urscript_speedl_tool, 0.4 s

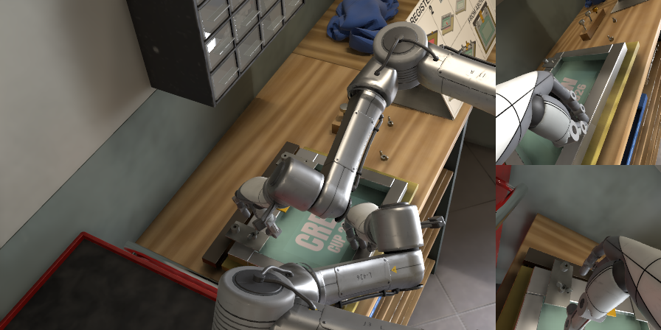R -89 1018 782, 0 100 1, -66 -1 75, 32, tips 14 17 125, 16 85 126, 7 47 80, -11 43 71. L 135 1049 734, 0 100 1, 36 1 -93, 0, tips 18 -46 132, 24 -56 134, 6 -57 134, -11 -61 131. Base. Camera 1926, -8 73 68, 99 11 0

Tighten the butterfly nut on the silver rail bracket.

speedl(in_tool([-0.036, -0.006, -0.003, 0.00, 0.01, -1.19]), a=5) # right
rq_move(118) # right
set_thumb([-0.004, -0.032, 0.013]) # right
set_index([0.001, 0.030, 0.013]) # right
set_middle([0.000, 0.000, 0.000]) # right
set_ring([0.000, 0.000, 0.000]) # right
speedl(in_tool([0.000, 0.000, 0.000, 0.00, 0.00, 0.00]), a=5) # left
rq_move(255) # left
set_thumb([0.000, 0.002, 0.001]) # left
set_index([0.000, 0.000, -0.002]) # left
set_middle([0.000, 0.001, -0.002]) # left
set_ring([0.000, 0.000, 0.000]) # left
set_base([0.000, 0.000, 0.000])
